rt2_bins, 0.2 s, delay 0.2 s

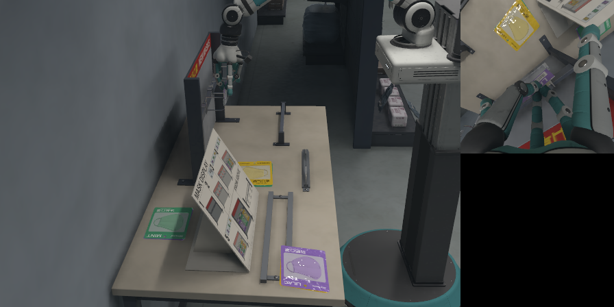R 738 139 350, 13 13 -98, 99 -11 12, 0, tips 0 -4 146, 100 -32 140, 6 8 148, -7 8 147, -98 -32 141. Base. Camera 588 1931 1057, 7 -87 -48, -100 -6 -5

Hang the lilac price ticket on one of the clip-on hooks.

0 128 128 125 143 127 128 255 128 128 128 128 128 128 128 128 128 128 128 128 128 128 128 128 128 128
